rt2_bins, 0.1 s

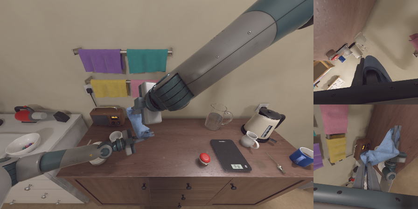R 498 97 520, 55 52 -65, -70 -13 -70, 7. L 559 32 286, 43 -90 -9, 75 31 58, 5. Base. Head 0 35. Camera 143 2 802, 82 0 -58, 0 -100 0

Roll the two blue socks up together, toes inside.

0 128 127 126 128 130 128 243 129 127 128 119 147 131 246 128 128 128 128 128
